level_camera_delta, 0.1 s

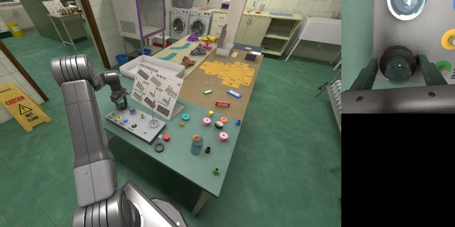R -332 634 703, 0 100 0, -34 0 -94, 67. Base. Head -52 45. Camera 696, 0 71 70, 100 0 0

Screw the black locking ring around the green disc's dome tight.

R500500500500450500500
